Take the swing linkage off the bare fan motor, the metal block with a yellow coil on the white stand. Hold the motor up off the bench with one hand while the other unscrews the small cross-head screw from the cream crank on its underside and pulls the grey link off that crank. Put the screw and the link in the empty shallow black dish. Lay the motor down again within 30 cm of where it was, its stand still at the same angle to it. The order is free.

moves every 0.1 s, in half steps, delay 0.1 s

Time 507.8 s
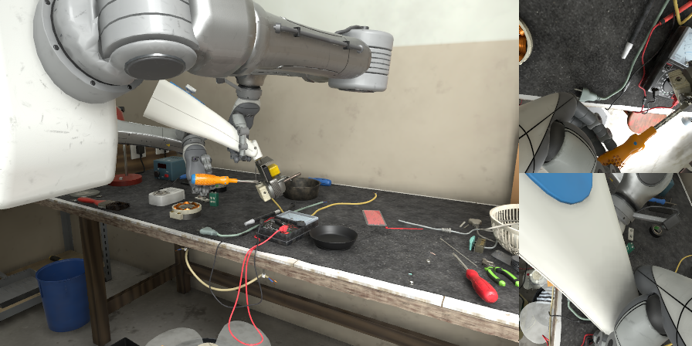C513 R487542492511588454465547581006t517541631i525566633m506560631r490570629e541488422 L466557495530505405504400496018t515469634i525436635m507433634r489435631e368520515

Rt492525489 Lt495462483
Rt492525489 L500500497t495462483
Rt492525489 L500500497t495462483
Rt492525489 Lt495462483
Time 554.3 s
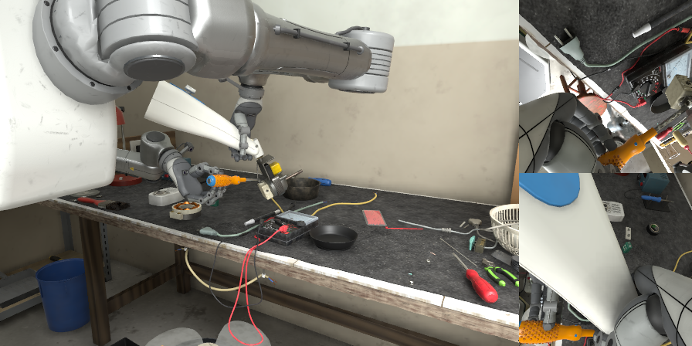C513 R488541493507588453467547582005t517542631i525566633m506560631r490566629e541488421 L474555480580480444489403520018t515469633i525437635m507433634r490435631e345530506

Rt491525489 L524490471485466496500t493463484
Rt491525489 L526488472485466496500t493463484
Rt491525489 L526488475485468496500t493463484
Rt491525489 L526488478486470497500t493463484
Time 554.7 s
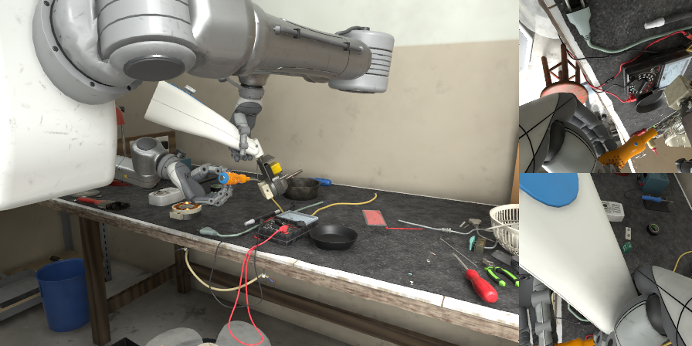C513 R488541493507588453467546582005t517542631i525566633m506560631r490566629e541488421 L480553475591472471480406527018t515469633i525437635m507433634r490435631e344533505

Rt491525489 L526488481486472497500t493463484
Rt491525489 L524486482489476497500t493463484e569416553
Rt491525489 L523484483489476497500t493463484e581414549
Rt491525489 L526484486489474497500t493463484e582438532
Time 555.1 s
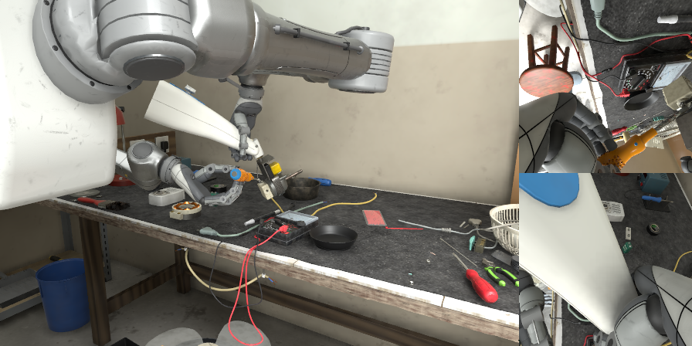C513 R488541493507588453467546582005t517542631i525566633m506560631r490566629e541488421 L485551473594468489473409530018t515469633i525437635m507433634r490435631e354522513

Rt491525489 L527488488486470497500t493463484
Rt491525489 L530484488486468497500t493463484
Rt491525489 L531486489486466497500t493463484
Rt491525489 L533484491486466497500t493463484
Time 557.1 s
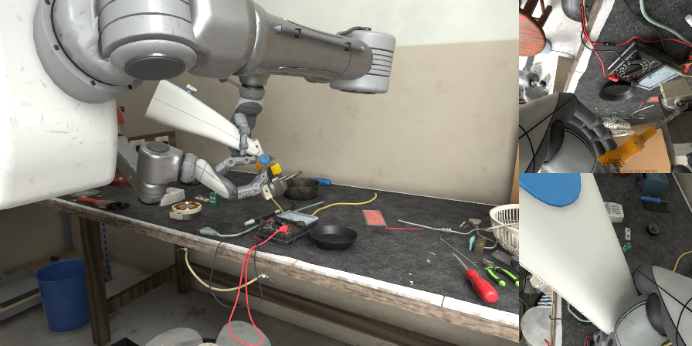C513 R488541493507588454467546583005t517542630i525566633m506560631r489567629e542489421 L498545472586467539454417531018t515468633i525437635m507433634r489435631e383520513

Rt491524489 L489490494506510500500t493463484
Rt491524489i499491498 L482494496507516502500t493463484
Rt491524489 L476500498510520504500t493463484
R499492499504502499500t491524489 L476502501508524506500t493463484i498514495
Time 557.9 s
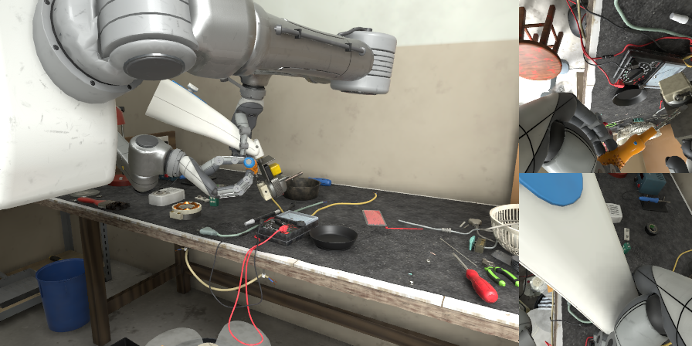C513 R488541493505589454468545583005t517542631i525566633m506560631r489567629e542489421 L490546471595469511468411533018t516468633i526436635m507433634r489435631e371510518

Rt491524489 L465508509514536503500t493463484
R499492499t491524489 L466510514516536502500t493463484
R500492497504502499500t491524489 L466512519517536503500t493463484
Rt491524489 L466514522515536504500t493463484
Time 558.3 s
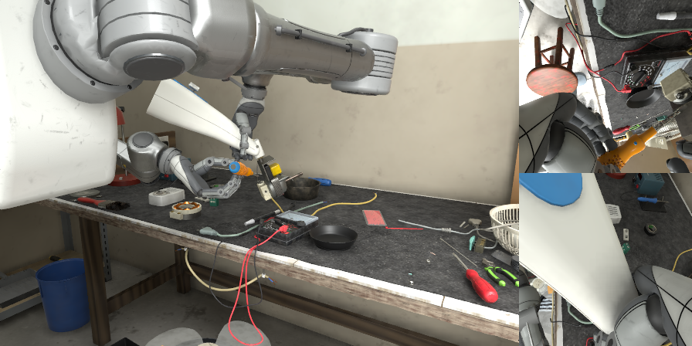C513 R488541493503589454468545584005t517542631i525566633m506560631r489567629e542489420 L484548473595472484478408531018t516468633i526436635m507433634r489435631e355514516

R501492499501502499500t491524489 L469510522514538503500t493463484
R500490500t491524489 L471506522514538503500t493463484
Rt491524489 L473504524516536502500t493463484
R499492499t491524489 L474504525516536502500t493463484
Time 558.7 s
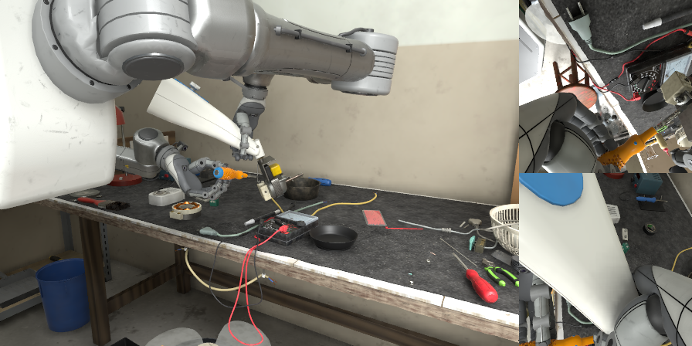C513 R488541493502589453469545584005t517542631i525566633m506560631r489567629e543489420 L477551477589477460487404526018t516468633i526436635m507433634r489435631e344528507

Rt491524489 L477504525514536503500t493463484
Rt491524489 L480502528514536503500t493463484
Rt491524489 L483500531514538503500t493463484
Rt491524489 L485500534514538503500t493463484i497514494
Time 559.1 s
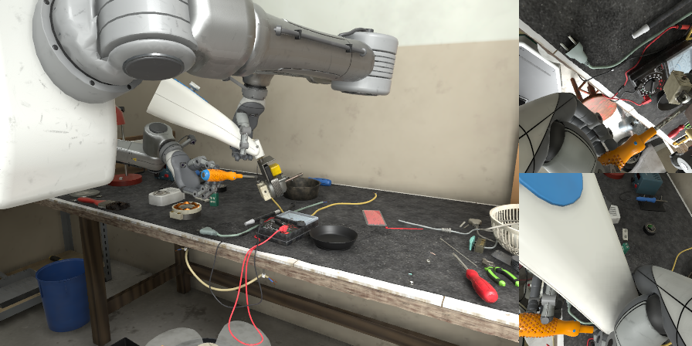C513 R488541493502589454469545584005t517542631i525566633m506560631r489567629e542489420 L471552483574485434496402518018t516468633i526436635m507433634r489435631e346525509

Rt491524489 L488500534515536504500t493463484
Rt491524489 L491500534515536504500t493463484
Rt491524489 L492498532515538504500t493463484
Rt491524489 L497498534517538503500t493463484
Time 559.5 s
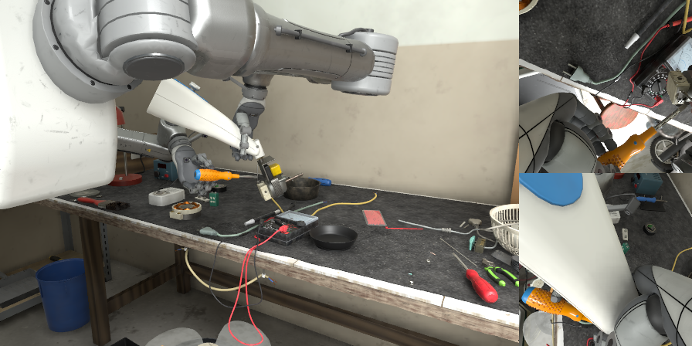C513 R488541493502589453469545584005t517542631i525566633m506560631r489567629e543489420 L468553489557493418501400509018t516468633i525436635m507433634r489435631e354520513

Rt491524489 L500496534517536503500t493463484
Rt491524489 L500496531514534503500t493463484
Rt491524489 L501494527513530504500t493463484
Rt491524489 L503494520511524503500t493463484
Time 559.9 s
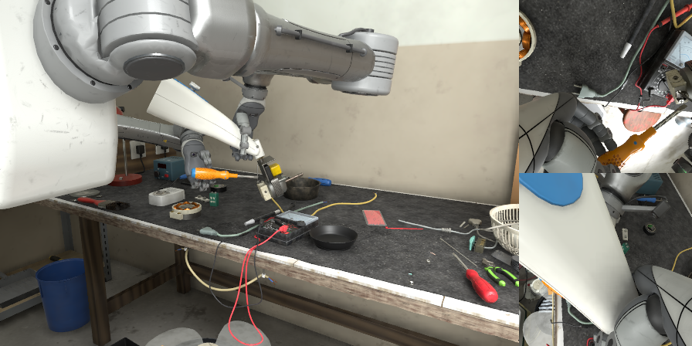C513 R488541493502589453469545584005t517542631i525566633m506560631r489567629e543489420 L466553497532504405504400498018t516468633i525436635m507433634r489435631e366515516

Rt491524489 L504496510t493463484
Rt491524489 Lt493463484
Rt491524489 Lt493463484
Rt491524489 Lt493463484
Rt491524489 Lt493463484
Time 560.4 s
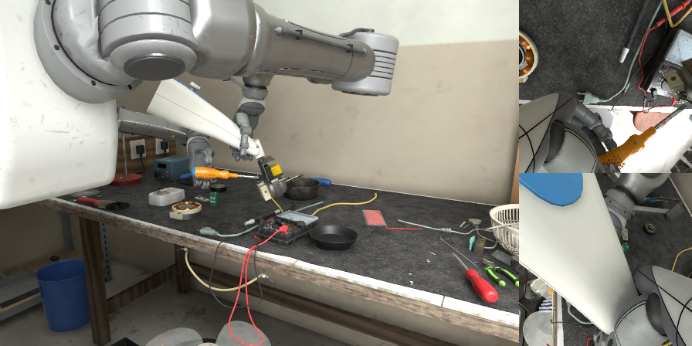C513 R488541493502589453469545584005t517542631i525566633m506560631r489567629e543489420 L466553499524508403505400493018t516468633i525436635m507433634r489435631e372512517

Rt491524489 L500500500503504500500t493463484
Rt491524489 L501502501504508501500t493463484
Rt491524489 L503502503504508501500t493463484
Rt491524489 L501500501504506501500t493463484
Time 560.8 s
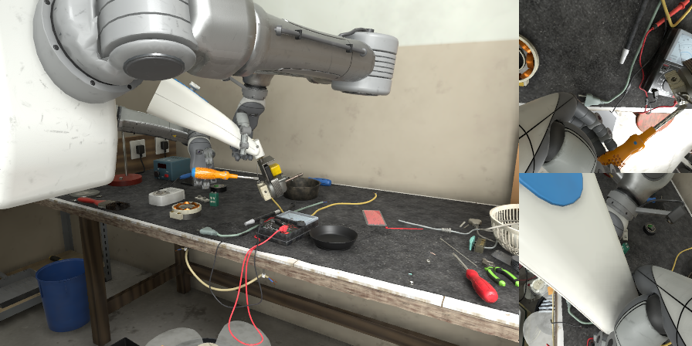C513 R488541493502589453469545584005t517542631i525566633m506560631r489567629e543489420 L466554500521509403505400492018t516468633i525436635m507433634r489435631e374511517

Rt491524489 L501500501t493463484
Rt491524489r500493498 Lt493463484r501507497
Rt491524489 L499500499t493463484
Rt491524489 Lt493463484
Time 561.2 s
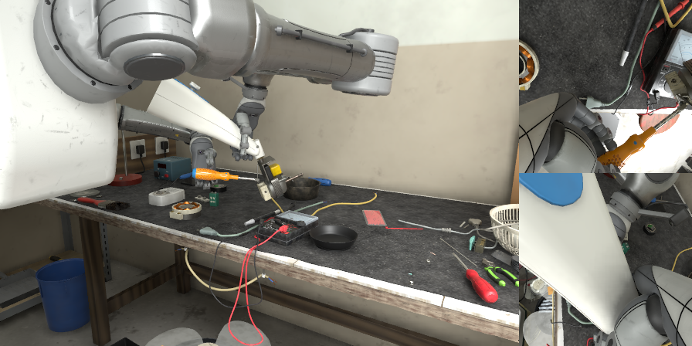C513 R488541493502589453469545584005t517542631i525566633m506560631r490567629e543489420 L466555500519511402505401490018t516468633i525436635m507433634r489435631e376511518

Rt491524489 L499498499t493463484r500506498
Rt491524489 L500498500t493463484
Rt491524489 Lt493463484
Rt491524489 L500500497t493463484
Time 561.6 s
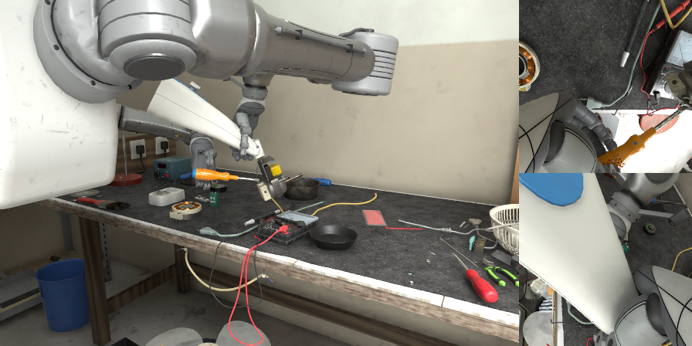C513 R488541493502589453469545584005t517542631i525566633m506560631r490567629e543489420 L466555501519511402505401490018t516468633i525436635m507433634r490435631e376511517

Rt491524489 L500500494t493463484
Rt491524489 L500500494t493463484
Rt491524489 Lt493463484
Rt491524489 L500498497500500500500t493463484
Rt491524489 Lt493463484
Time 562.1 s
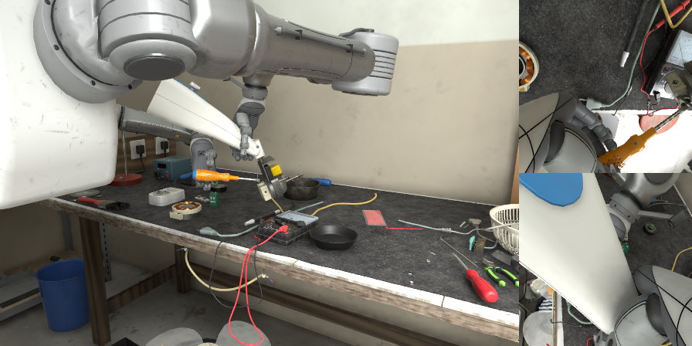C513 R488541493502588453469545584005t517542631i525566633m506560631r490567629e543489420 L467555500519511402505401490018t515468633i525437635m507433634r490435631e376511517

Rt491524489 Lt493463484
Rt491524489 L500498494500498500500t493463484
Rt491524489 L497498486496490499500t493463484
Rt491524489 L496500476493480498500t493463484
Rt491524489 L496502467489472497500t493463484e453522495
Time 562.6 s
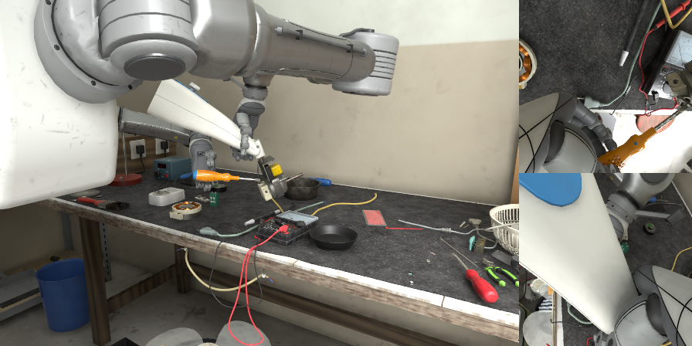C513 R488541493502588453469545584005t517542631i525566633m506560631r490567629e543489420 L467556499523509403505400492018t515468633i525437635m507433634r490435631e375512517

Rt491524489 L498502463486468497500t493463484
Rt491524489 L501500460486464497500t493463484
Rt491524489 L505498459486464497500t493463484
Rt491524489 L506498458485464496500t493463484
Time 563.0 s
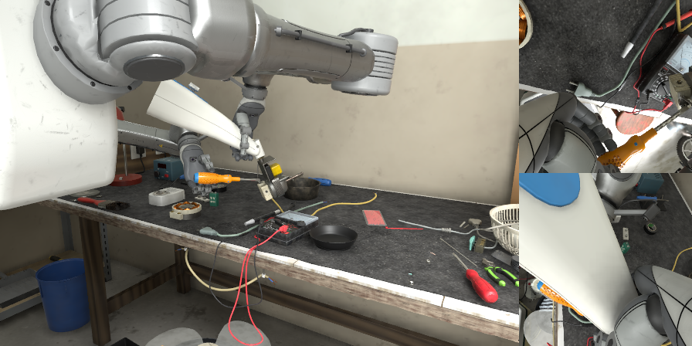C513 R488541493502588453468545583005t517542631i525566633m506560631r490567629e542489420 L468556493545500411503400502018t515469633i525437635m507433634r490435631e363516516

Rt491524489 L508498459483464497500t493463484
Rt491524489 L510498459483464497500t493463484
Rt491524489 L513496462485464496500t493463484i498513495
Rt491524489 L516494462485464496500t493463484
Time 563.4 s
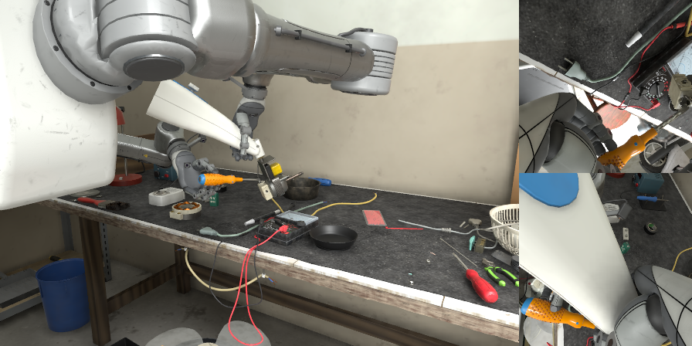C513 R488541493503588453468545583005t517542631i525566633m506560631r490567629e542489420 L471555485566490426499401513018t515469633i525437635m507433634r490435631e352523512

Rt491524489 L517494463485464496500t493463484
Rt491524489 L519494465485464496500t493463484
Rt491524489 L522492468486464497500t493463484
Rt491524489 L524490468486464497500t493463484
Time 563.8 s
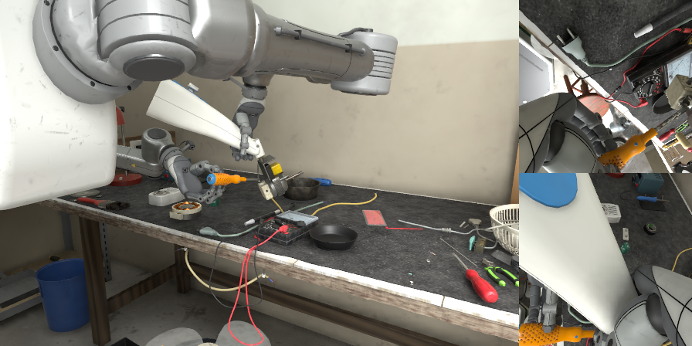C513 R488541493503588453468545583005t517542631i525566633m506560631r490567629e542489420 L475554480582481446491403521018t515469633i526437635m507433634r490435631e346528508

Rt491524489 L526490469485464496500t493463484
Rt491524489 L529490472485464496500t493463484
Rt491524489 L529488475485466496500t493463484
Rt491524489 L527488479486468497500t493463484
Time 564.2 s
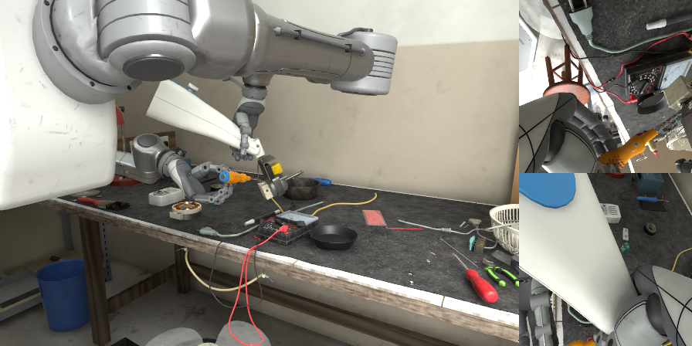C513 R488541493503588453468545583005t517542630i525566633m506560631r490567629e542489420 L481552475592474471483406528018t515469633i526437635m507433634r490435631e345530507

R499492499504502499500t491524489 L524488479486472497500t493463484
Rt491524489 L524486482489474497500t493463484e590390558
Rt491524489 L526484483489474497500t494463484e596406544
Rt491524489 L527486485489472497500t494463484e587446521
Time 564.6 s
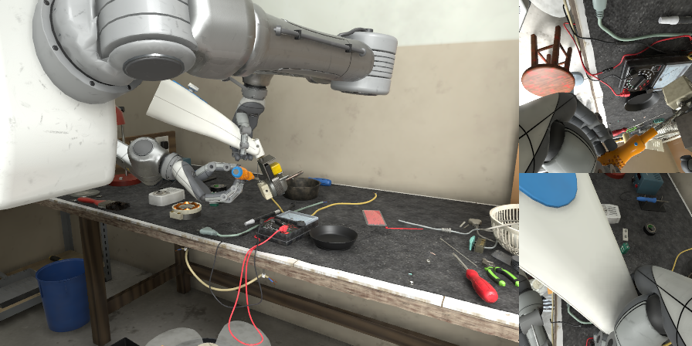C513 R488541493503589454468545584005t517542630i525566633m506560631r490567629e542489420 L486551473595471490475409532018t515469633i526437635m507433634r490435631e358514516

R499492496t491524489 L528488486486468497500t494463484
Rt491524489r499492497 L531486489486466497500t494463484
Rt491524489 L534486489486464497500t494463484
Rt491524489 L535484493486462497500t494463484
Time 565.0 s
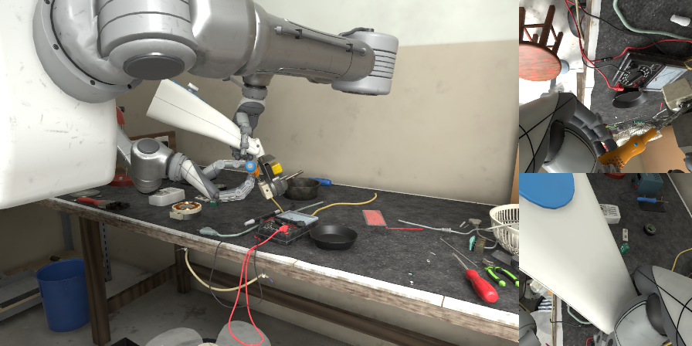C513 R488541493503589454468544584004t518542630i525566633m506560631r489567629e543489420 L492548472594469517465412533018t515469633i526437635m507433634r490435631e374507519

R499492499t491524489 L535484496485462496500t494463484
Rt491524489 L534484498485464496500t494463484
Rt491524489 L531486500486464494500t494463484
Rt491524489 L527486502487468496500t494463484
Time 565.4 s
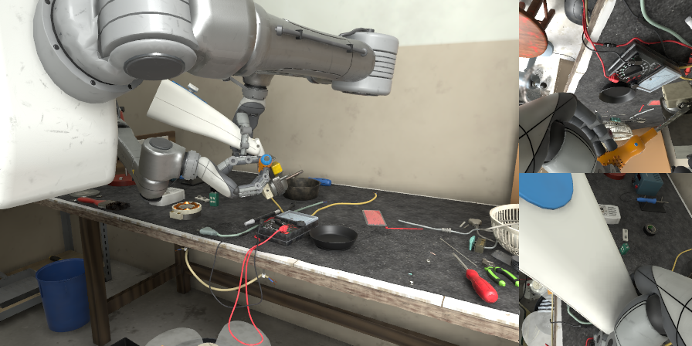C513 R488541493502589454468544584004t518542630i525566633m506559631r489566629e542489420 L499545473587470540456416532018t515469633i526437635m507433634r490435631e387514515

Rt491524489 L520490503492476497500t494463484e543518481
Rt491524489 L510492502494486497500t494463483e526508489
Rt491524489 Lt494463483e510502496
Rt491524489 L499496499499498499500t494463484
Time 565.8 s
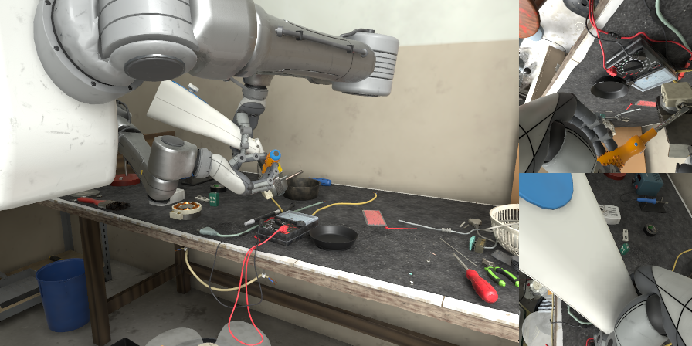C513 R488541493502589454468544584004t518542630i525566633m506559631r489567629e542490420 L503544474578472556449419529018t515469633i526437635m507433634r490435630e396518511

Rt491524489 Lt494463484
Rt491524489 L499498499t494463484
Rt491524489 L496500499500502500500t494463484
Rt491524489 L486504497504512501500t494463484
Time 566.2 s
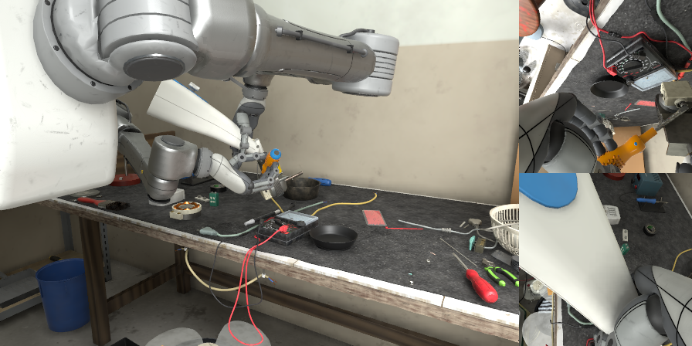C513 R488541493502589454468544584004t518542630i525566633m506559631r489567629e543490420 L503543474578472556449419529018t515469633i526437635m507433634r490435631e396518511

Rt491524489 L477506494510522502500t494463484
Rt491524489 L470506495510526502500t494463484
Rt491524489 L470504495510526502500t494463484
Rt491524489 L479498495t494463484
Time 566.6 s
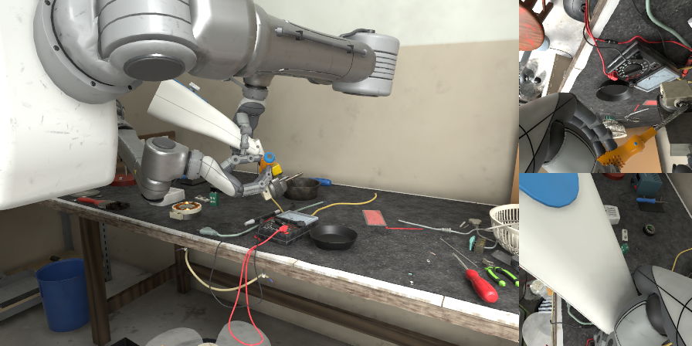C513 R488541493502589454468544584004t518542630i525566633m506559631r489567629e543490420 L499545473585470544454417532017t515468633i526437635m507433634r490435631e390515514

Rt491524489 L489490494504508501500t494463484
Rt491524489r500493498 L490488493504508501500t494463484
Rt491524489 L485492493504512501500t494463484
Rt491524489 L480498497506516503500t494463484
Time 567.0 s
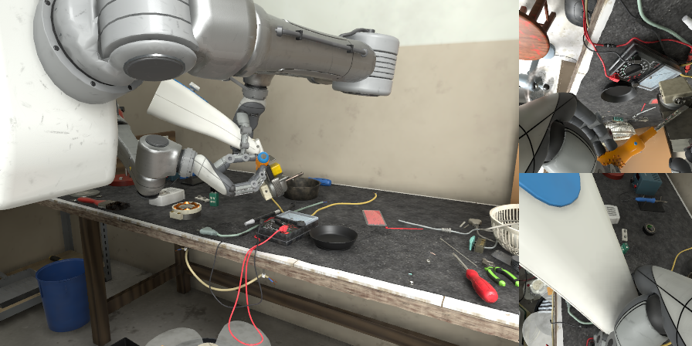C513 R488541493502589454469544584004t518542630i525566633m506559631r489567629e543489420 L497544472588470536458415532017t515468633i526437635m507433634r490435631e386511516

R499490499501500499500t491524489 L482500501506520506500t494463484
R500490500503502500500t491524489 L483500503507520507500t494463484
R503490500503502500500t491524489 L483500503507522507500t494463484
R501492499503500500500t491524489 L476502504508528506500t494463484
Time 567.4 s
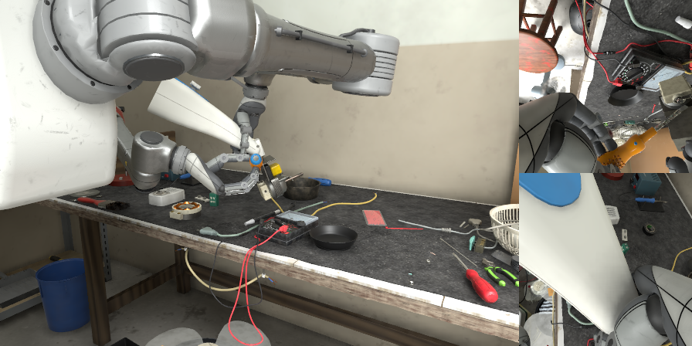C513 R488541493500589454469544584004t518542630i525566633m506559631r489567629e543490420 L493544472593472523466412534017t515468633i526437635m507433634r490435631e380506519

R501492499503500500500t491524489 L467506507513534504500t494463484
R500492500503502500500t491524489 L463508508514538503500t494463484
R500490500t491524489 L462508509514540503500t494463484
R500490500501502499500t491524489 L464508512514538503500t494463484
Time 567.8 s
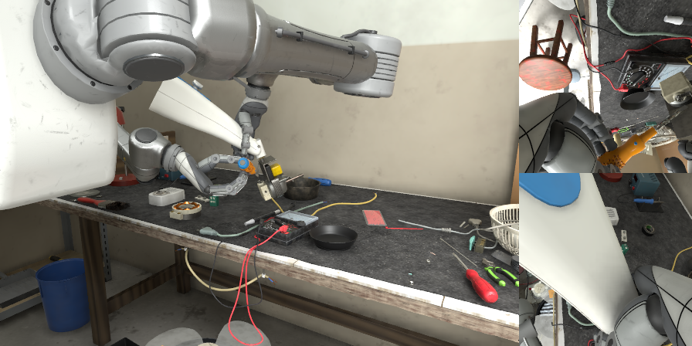C513 R489541493498589454468543584004t518542630i525566633m506559631r489567629e543490419 L487546472597474498477409534017t516468633i526437635m507433634r490435631e368502520

R501490499501500499500t491524489 L464512518514538503500t494463484
Rt491524489 L466512522514538503500t494463484
Rt491524489 L466508525514538503500t494463484
Rt491524489 L471504522513538502500t494463484
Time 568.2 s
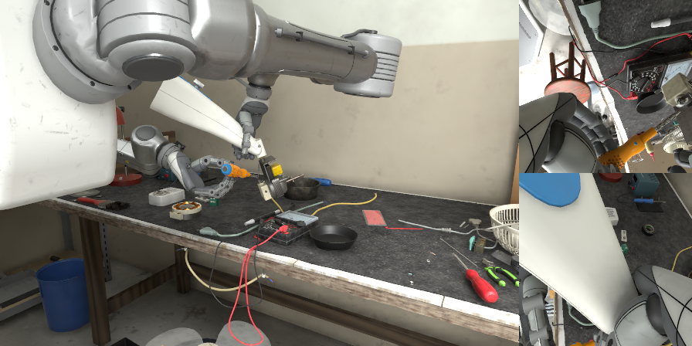C513 R489540493497588453468544584004t518542630i525566633m506559631r489567629e543490419 L480549475593479469488405529017t516468633i526437635m507433634r490435631e348519513

Rt491524489 L473504524513538502500t494463484
Rt491524489 L476502527513538502500t494463484
Rt491524489 L477502528513538502500t494463484
Rt491524489 L480500528513538502500t494463484e529478516
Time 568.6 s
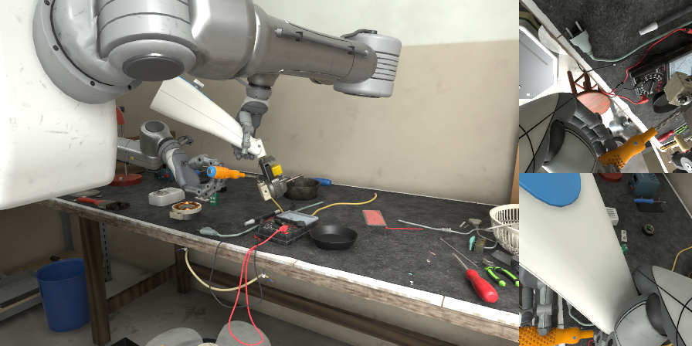C513 R489541493497588453468544584004t518542630i525566633m506559631r489567629e543490419 L474550480581485444497403523017t516468633i526437635m507433634r490435631e345523510

Rt491524489 L483500531514538503500t494463484e536472520
Rt491524489 L487500532514538503500t494463484
Rt491524489 L488500534514538503500t495463484
Rt491524489 L491498534514538503500t495463484
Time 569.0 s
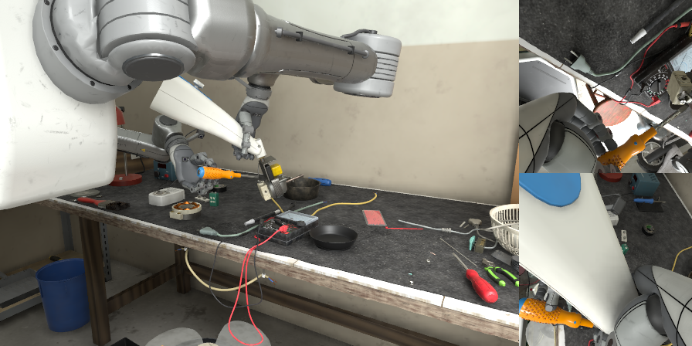C513 R489541493497588453468544584004t518542630i525566633m506559631r489567629e543490419 L469552486566491426503401515017t516468633i526437635m507433634r490435631e351518513

R499492499t491524489 L494498534514538503500t495463484
Rt491524489 L497496534514538503500t495463484
Rt491524489 L500496534514538503500t495463484
Rt491524489 L502496531514536503500t495463484
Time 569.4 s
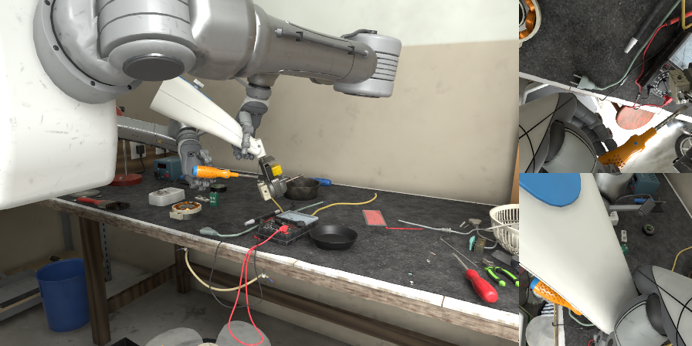C513 R489541493497588453468544584004t518542630i525566633m506559631r489567629e543490419 L467552493544500410508400504017t516468633i526437635m507433634r490435631e362513517

Rt491524489 L504496527513532504500t495463484
Rt491524489 L504496516508520503500t495463484
Rt491524489 Lt495463484
Rt491524489 Lt495463484
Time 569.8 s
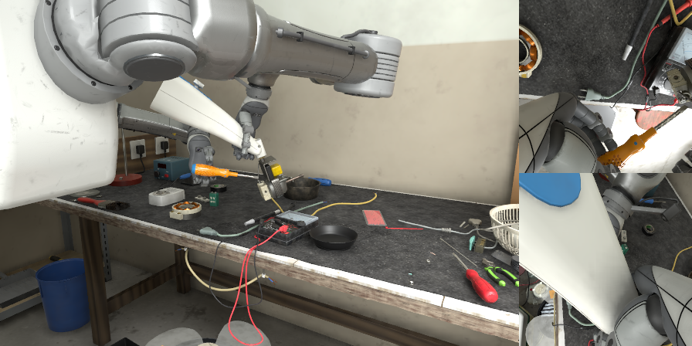C513 R489541493497588453468544584004t518542630i525566633m506559631r489567629e543490419 L466552499524507403510401495017t516468633i526437635m507433634r490435631e373509518

Rt491524489 Lt495463484
Rt491524489 L500498494500498500500t495463484
Rt491524489 L500502483499486499500t495463484
Rt491524489 L502504473494474497500t495463484
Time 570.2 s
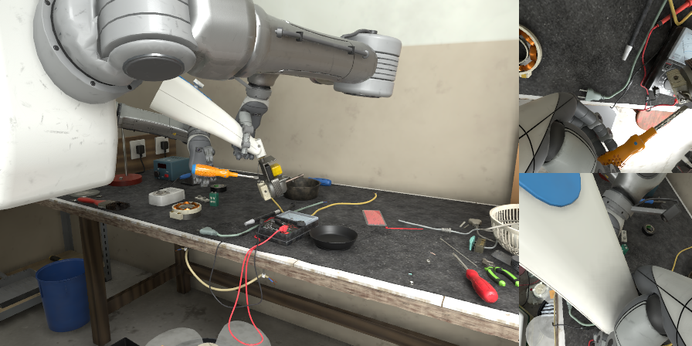C513 R489541493497588453468544584004t518542630i525566633m506559631r489567629e543490419 L466552498525507403510401495017t516468633i526437635m507433634r490435631e374509518

Rt491524489 L500504469492472497500t495463484
Rt491524489 L500502475493476498500t495463484
Rt491524489 L500502483496486499500t495463484
Rt491524489 L502502493t495463484
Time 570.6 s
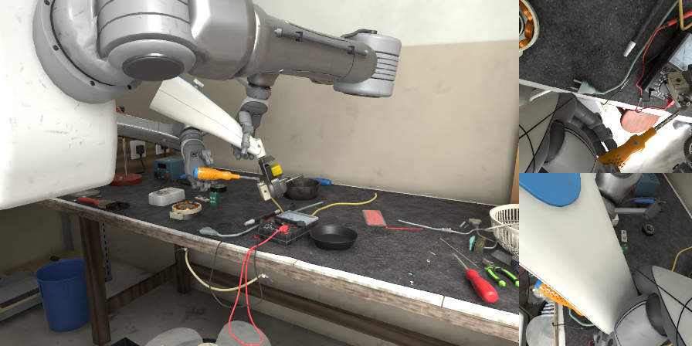C513 R489540493497588453468544584004t518542630i525566633m506559631r489567629e543490419 L467553494542503409509400501017t516468633i526437635m507433634r490435631e365513517

Rt491524489 Lt495463484
Rt491524489 Lt495463484
Rt491524489 L499498499t495463484
Rt491524489 L497498500t495463484
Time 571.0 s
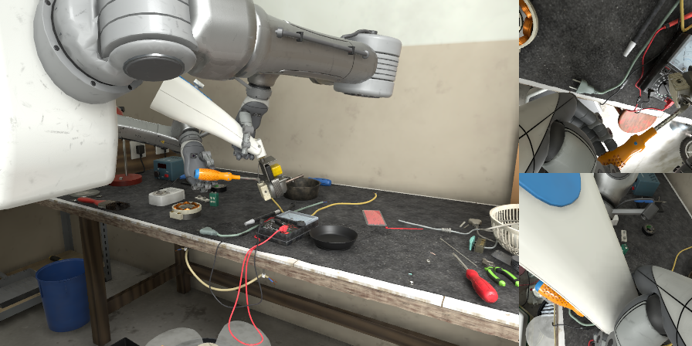C513 R489541493497588453468544584004t518542630i525566633m506559631r489567629e543490419 L468554494542502409508400501017t516468633i526437635m507433634r490435631e364514517

Rt491524489 L499500499t495463484
Rt491524489 Lt495463484
Rt491524489 L501500496t495463484
Rt491524489 L501500496t495463484
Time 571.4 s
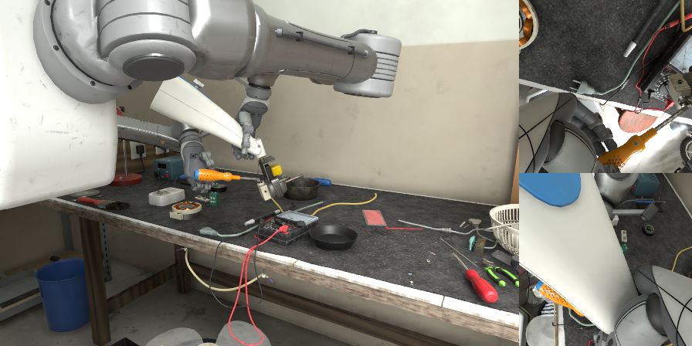C513 R489541493497588453468544584004t518542630i525566633m506559631r489567629e543490419 L468554494542502409508400501017t516468633i526437635m507433634r490435631e364514517

Rt491524489 Lt495463484
Rt491524489 Lt495463484
Rt491524489 Lt495463484
Rt491524489 Lt495463484r499507497
Rt491524489 L499498496500498500500t495463484
Rt491524489 L500498486497490500500t495463484
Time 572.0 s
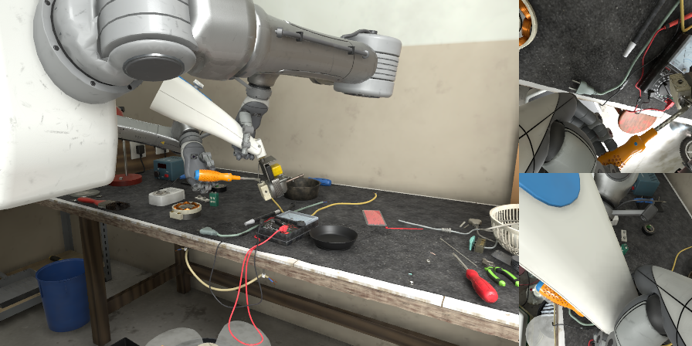C513 R489541493497588453468544584004t518542630i525566633m506559631r489567629e543490419 L468554494542502409508400501017t515468633i526437635m507433634r489435631e364514517

Rt491524489 L500498477493480498500t495463484
Rt491524489 L503498469490472498500t495463484
Rt491524489 L506498466489470497500t495463484
Rt491524489 L509498463489468497500t495463484r500506498
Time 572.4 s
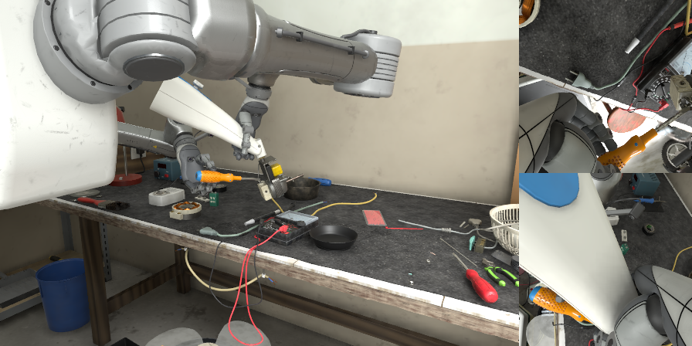C513 R489541493498588453468544584004t518542630i525566633m506559631r489567629e543490419 L469555491553498415506400506017t515469633i526437635m507433634r489435630e358517515

R500492500504502499500t491524489 L512498463487466498500t495462483e463520485
Rt491524489 L515496463486464497500t495462483e469520485
Rt491524489 L515494463486464497500t495462483
R499490499t491524489 L516494465487466496500t495463484
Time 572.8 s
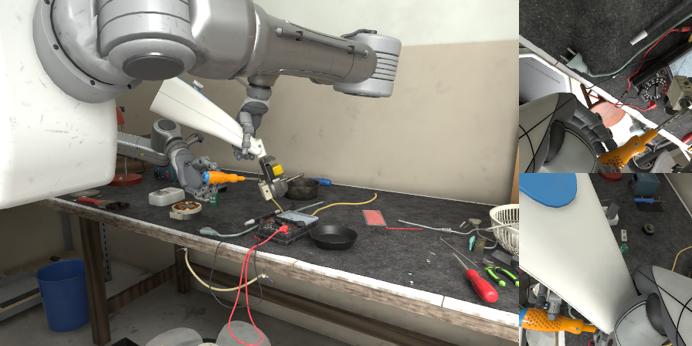C513 R489541493497588453468544584004t518542630i525566633m506559631r489567629e543490419 L473554484573489433501401516017t515469633i526437635m507433634r489435630e350520512

Rt491524489 L519494468487466496500t495463484
Rt491524489 L522494468486466497500t495463484
Rt491524489 L523492469486466497500t495462483
Rt491524489 L526490472486466497500t495462483
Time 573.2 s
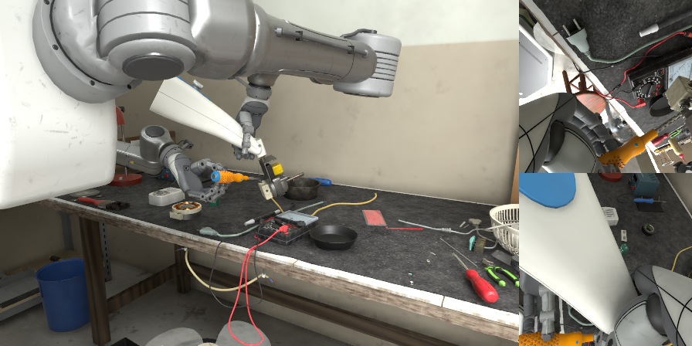C513 R489541493498588453468544584004t518542630i525566633m506559631r489567629e543490419 L477553478587482454493403524017t515469633i526437635m507433634r489435630e346524510

Rt491524489 L526490475487466496500t495462483
Rt491524489 L524490476489470497500t495462483
Rt491524489 L522490479489474497500t495462483
Rt491524489 L521490482490476498500t495462483
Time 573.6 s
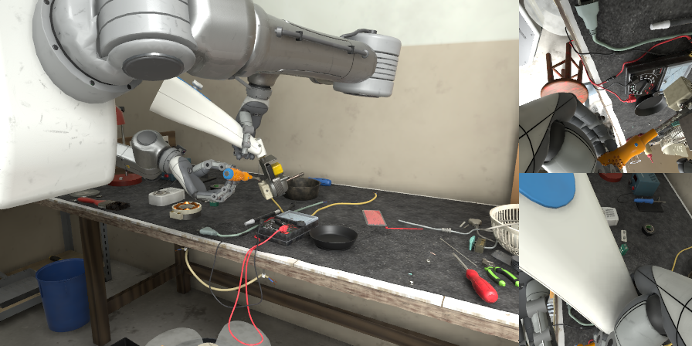C513 R489541493498588453468544584004t518542630i525566633m506559631r489567629e543490419 L482551475594477476485406530017t515469633i526437635m507433634r489435630e349522511

Rt491524489 L521490482490478498500t495462483
Rt491524489 L523488486490478498500t495462483e587410535
Rt491524489 L523488486490476498500t495462483e582442518
Rt491524489 L524488488489472497500t495462483e573472507
